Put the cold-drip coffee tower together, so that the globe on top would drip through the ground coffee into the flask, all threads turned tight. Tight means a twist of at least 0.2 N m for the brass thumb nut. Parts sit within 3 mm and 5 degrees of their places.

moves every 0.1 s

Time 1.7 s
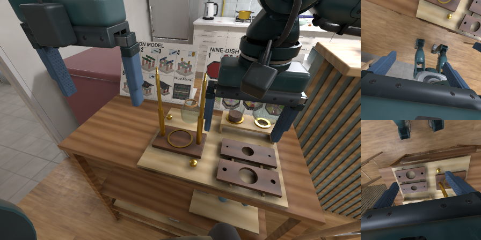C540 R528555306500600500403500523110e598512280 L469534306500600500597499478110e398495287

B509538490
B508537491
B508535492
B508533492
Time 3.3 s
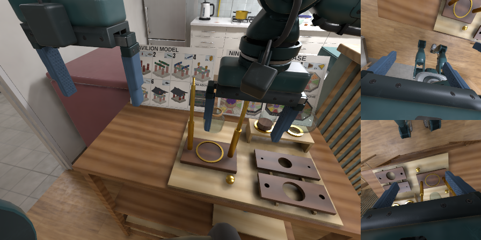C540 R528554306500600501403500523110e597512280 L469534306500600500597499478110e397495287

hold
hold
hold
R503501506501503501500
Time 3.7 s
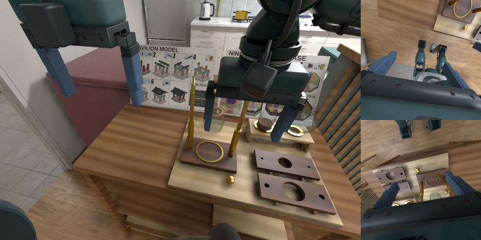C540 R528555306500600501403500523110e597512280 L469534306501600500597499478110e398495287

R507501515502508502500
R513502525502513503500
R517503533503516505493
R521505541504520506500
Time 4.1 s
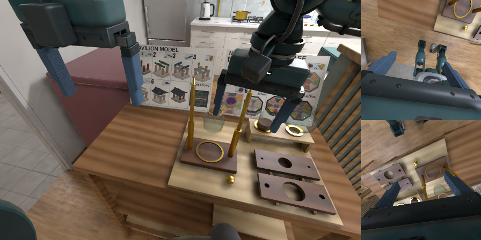C540 R534556318494600505410493542103e601515279 L469534306501600500597499478110e398495287

R523506546504523507492
R523507549504524508500e506509499
R521509550503525509494e504509500
R519512550503527510500
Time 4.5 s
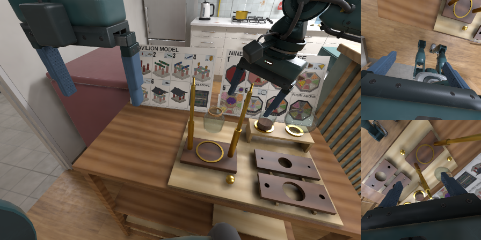C540 R544559339485598513433481572091e603519279 L469534306501600500597499478110e398495287

R516515551503530512494
R511520550502533515500
R505523549500536517496
R497528547499539520500
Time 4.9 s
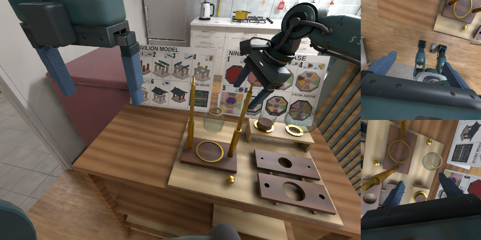C540 R548567357475594523474471592081e602526282 L469534306500600500597499478110e398495287

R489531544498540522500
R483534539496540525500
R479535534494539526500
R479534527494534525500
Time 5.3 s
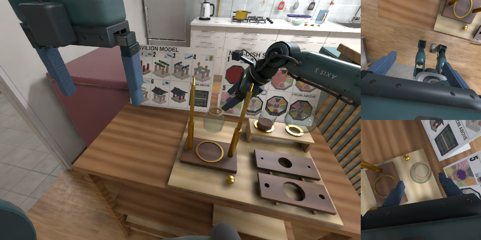C540 R541583376459583538545483587081e597538287 L469534306500600500597499478110e398495287

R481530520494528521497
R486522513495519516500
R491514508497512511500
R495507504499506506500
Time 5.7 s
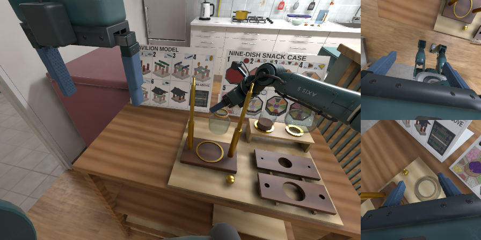C540 R537592381453577543567499574078e594546289 L469534306500600500597499478110e398495287

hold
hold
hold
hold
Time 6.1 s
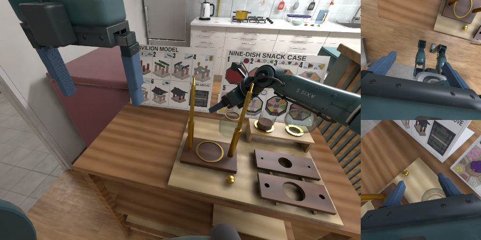C540 R536592381453576544569501573078e594547289 L469534306501600500597499478110e398495287

hold
R507500497499500498500
R515501493498500496500
R524502489496500495500
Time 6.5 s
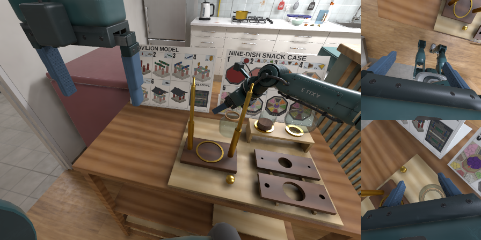C540 R539592380455578543569499573078e596546288 L469534306501600500597499478110e398495287

R529502487495500494500e513490493
R528503488495500494500
R523505490496500495500
R512511495498500497500
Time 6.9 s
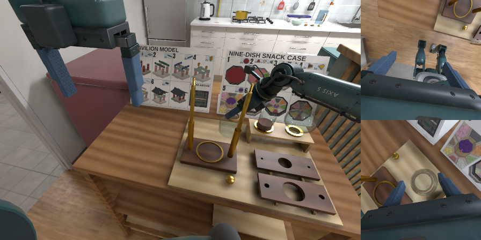C540 R552595374462585538569499573078e601543285 L469535306500600500597499478110e398495287

R503516501
R498517503
R497514503
R498508501
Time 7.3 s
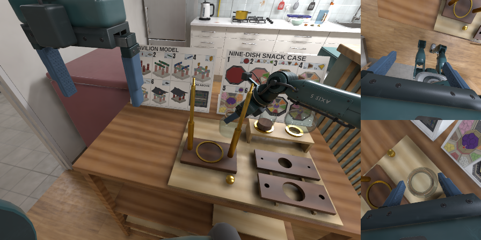C540 R551601375463585537569498573078e600546285 L469535306501600500597499478110e398495287

hold
hold
R500500500500500500475
hold
hold
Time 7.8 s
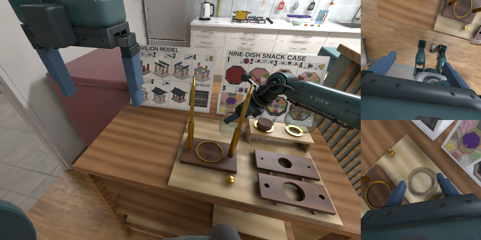C540 R551601375463585537569498573069e600547285 L469535306501600500597499478110e398495287

hold
hold
hold
hold
R500500501500500500493
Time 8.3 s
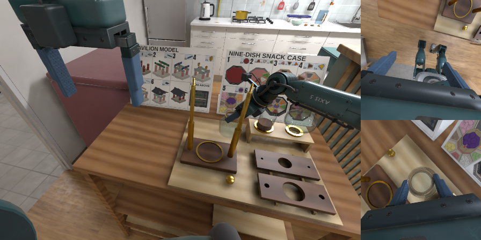C540 R551601375462585537569498573057e600547285 L469535306501600500597499478110e398495287

R500500501500500500504
hold
hold
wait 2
R500493500500501499500
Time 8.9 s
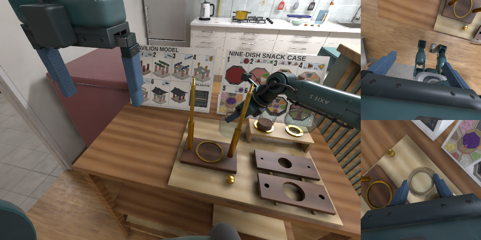C540 R551601375462585537569499573057e600547286 L469535306501600500597499478110e398495287

R500484500499503499500
R500471500498511499500
R499463500496520498500
R496455497496526498500
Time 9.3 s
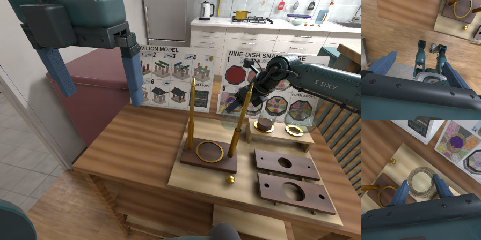C540 R551588375473587540582499557057e599539286 L469535306500600500597499478110e397495287

R491451494497528498500
R486451489499526498500
R481453484500523499500
R477458479500517499500
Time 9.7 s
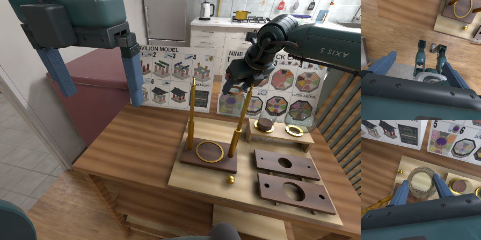C540 R544567370491588547597498523057e596523285 L469535306500600500597499478110e398495287

R472462474500510500500e489470496
R470470468e494474493
R470480462499499500500
R474498459499501500500
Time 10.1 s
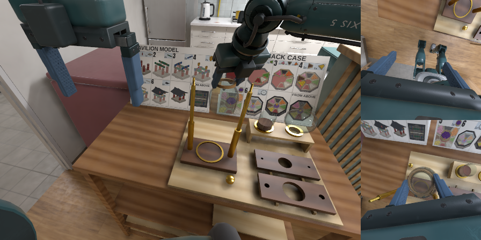C540 R531556355493588547598498519057e593512283 L469534306500600500597499478110e398495287

R480515459500506500500
R487532465502514500500
R493543472503521500500
R498550483503522500500
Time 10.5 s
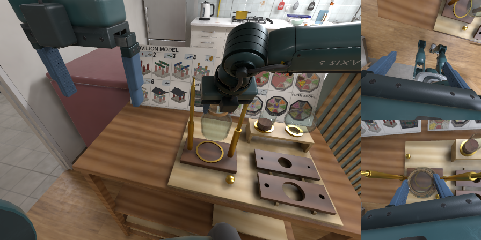C540 R526571342505586551600497495057e592510283 L469534306500600500597499478110e398495287

R502551494503520501500
R503547503503514501500e487518514
R503539508502508500500e489516511
R502527509501504500500
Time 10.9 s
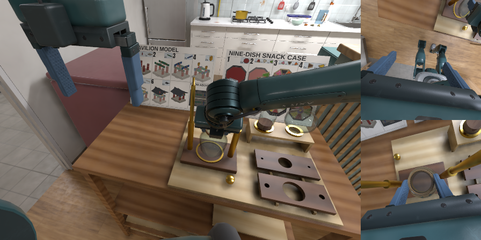C540 R527589343513584552597498478057e586517289 L469534306500600500597499478110e398494287

R501517507
R501507504
R500502501
hold
hold
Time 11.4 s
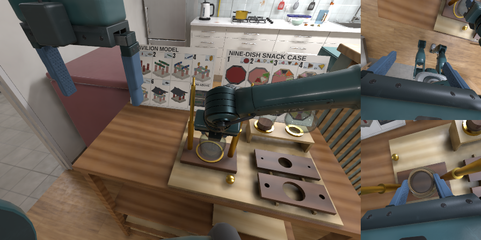C540 R527592345514584552597499477057e585520290 L469534306501600500597499478110e398495287

R498502501
R497505502501500501500
R498507502
R499506501
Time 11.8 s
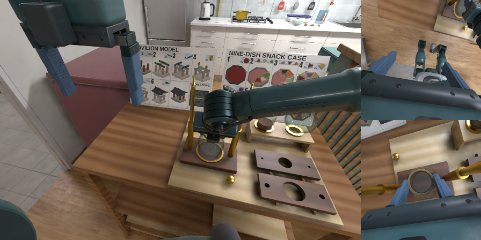C540 R526595345513584553597500477057e585522291 L469534306500600500597499478110e398495287

R500504500
hold
hold
R500501499499500500517
hold
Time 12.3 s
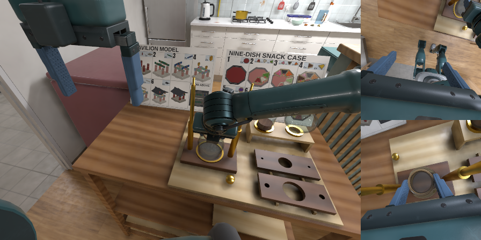C540 R526595345513584553597500477061e585522291 L469534306500600500597499478110e398495287

R500500500500500500500
hold
hold
hold
R499493496
